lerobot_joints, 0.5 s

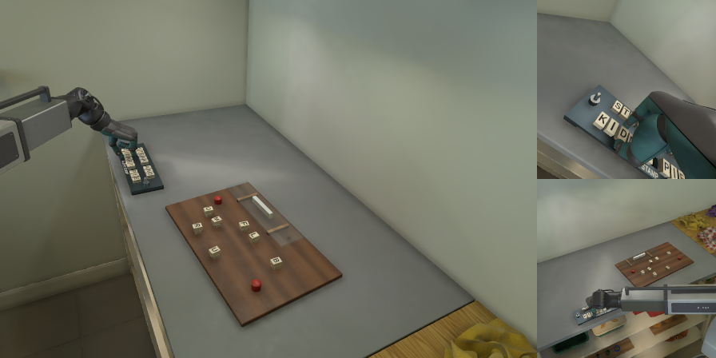R joints -41 84 163 -34 -66 66, 647 400 29, 1 0 -100, 96 -29 1, 4, tips 15 30 122, 15 65 123, 7 33 71, -8 28 64, -17 31 57. Torso joints 631. Base. Camera 216 -673 654, 60 59 -54, 72 -69 6
{"j1.pos": -40.6, "j2.pos": 84.5, "j3.pos": 163.4, "j4.pos": -33.7, "j5.pos": -66.2, "j6.pos": 66.1, "grip.pos": 4, "thumb_x.pos": 15.2, "thumb_y.pos": 30.2, "thumb_z.pos": 122.2, "index_x.pos": 15.4, "index_y.pos": 65.1, "index_z.pos": 122.6, "middle_x.pos": 6.8, "middle_y.pos": 32.8, "middle_z.pos": 70.8, "ring_x.pos": -7.6, "ring_y.pos": 28.5, "ring_z.pos": 64.4, "little_x.pos": -16.9, "little_y.pos": 30.8, "little_z.pos": 56.6, "t1.pos": 631.3, "forward.pos": 0.0, "left.pos": 0.0, "turn_left.pos": 0.0}

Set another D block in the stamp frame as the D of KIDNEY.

{"j1.pos": -40.6, "j2.pos": 84.4, "j3.pos": 163.3, "j4.pos": -33.8, "j5.pos": -66.2, "j6.pos": 66.2, "grip.pos": 14, "thumb_x.pos": 15.2, "thumb_y.pos": 23.0, "thumb_z.pos": 122.1, "index_x.pos": 14.4, "index_y.pos": 71.4, "index_z.pos": 122.7, "middle_x.pos": 6.8, "middle_y.pos": 33.3, "middle_z.pos": 72.8, "ring_x.pos": -7.4, "ring_y.pos": 28.9, "ring_z.pos": 67.3, "little_x.pos": -16.2, "little_y.pos": 30.2, "little_z.pos": 57.8, "t1.pos": 631.3, "forward.pos": 0.0, "left.pos": 0.0, "turn_left.pos": 0.0}
